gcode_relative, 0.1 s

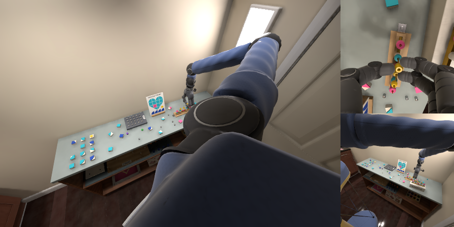R 384 -860 90, 0 4 -100, -89 46 2, 6, tips 0 -16 158, 15 14 160, -15 12 160. Base. Head -58 48. Camera 94 -80 879, 35 -57 -75, -85 -52 0

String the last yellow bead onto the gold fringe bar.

G91 G1 X-0.1 Y0.2 Z-6.7 A0.0 B0.0 C0.0 S3.5
